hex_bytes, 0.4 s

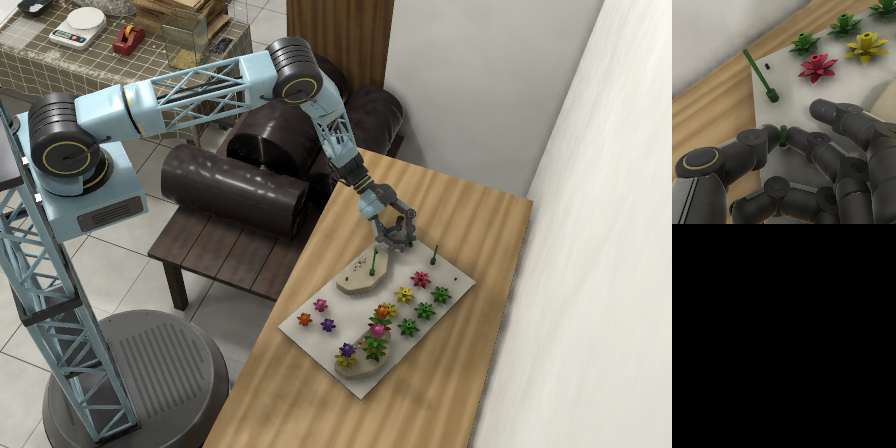R 265 1574 1188, 64 50 -58, -76 38 -52, 2, tips 0 -15 176, 30 32 178, 0 10 178, -30 -25 119. Base. Camera 2470, 3 79 62, 100 -4 0

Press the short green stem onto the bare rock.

8437C17EA72B778716FFF800800800800800800800800800800800800800800800
